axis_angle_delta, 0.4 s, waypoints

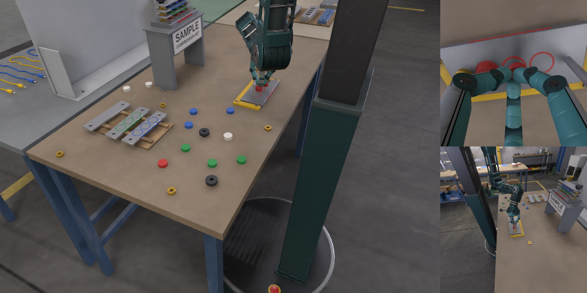R 194 -268 851, 0 0 -100, 64 77 0, 3, tips 0 -12 153, 7 4 153, -8 5 153. Base. Camera -155 763 1442, 35 -68 -65, -89 -45 -2

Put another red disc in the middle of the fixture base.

position: 0.1 0.3 1.2; gripper: 2.4; thumb: 0.0 -1.1 0.0; index: 1.3 0.7 -0.1; middle: -1.1 0.7 -0.1
base: 0.0 0.0 0.0
